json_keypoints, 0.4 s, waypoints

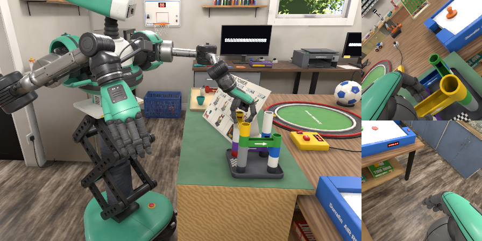R 561 -349 1073, -8 34 -94, 85 -47 -24, 96, tips 15 -12 123, 21 106 124, 4 106 125, -13 107 122, -28 104 102. L 606 146 959, -1 1 -100, -81 -59 0, 29, tips 15 -24 124, 24 -68 126, 6 -68 125, -10 -43 56, -22 -42 51. Base. Camera 976 -720 1338, -57 73 -38, 79 61 0
{"right": {"points": [569.8, -389.5, 1186.2, 511.5, -321.8, 1087.3, 609.8, -376.8, 1059.6], "thumb": [14.9, -12.0, 123.1], "index": [21.1, 105.7, 124.2], "middle": [3.9, 106.3, 125.3], "ring": [-12.5, 106.7, 121.6], "little": [-28.1, 104.4, 102.2]}, "left": {"points": [607.8, 144.5, 1078.5, 586.1, 131.7, 958.6, 626.0, 160.7, 958.5], "thumb": [15.2, -23.7, 124.1], "index": [24.2, -68.3, 125.5], "middle": [6.5, -67.7, 124.8], "ring": [-10.1, -43.0, 55.9], "little": [-22.0, -41.7, 51.1]}, "base": [0.0, 0.0, 0.000]}

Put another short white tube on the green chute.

{"right": {"points": [569.3, -389.0, 1187.0, 510.8, -321.9, 1087.9, 609.6, -376.2, 1060.6]}, "left": {"points": [579.0, 198.1, 1138.5, 546.3, 177.2, 1018.7, 608.1, 222.4, 1018.4], "thumb": [15.2, -10.7, 124.1], "index": [24.2, -82.3, 125.5], "middle": [6.5, -82.7, 124.8], "ring": [-10.0, -40.8, 65.4], "little": [-21.1, -39.3, 57.9]}, "base": [0.6, -0.2, 0.000]}
